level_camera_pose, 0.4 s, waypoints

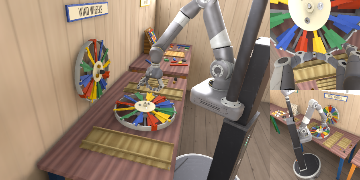R 138 605 1191, -4 100 1, -84 -4 55, 9, tips 0 -19 158, 30 100 174, 0 14 160, -30 100 174. Base. Camera 1520, 1 46 89, 100 -2 0
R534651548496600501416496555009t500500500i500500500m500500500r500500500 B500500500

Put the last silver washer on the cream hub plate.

R525652517494600500402494518000t500503499m500496499
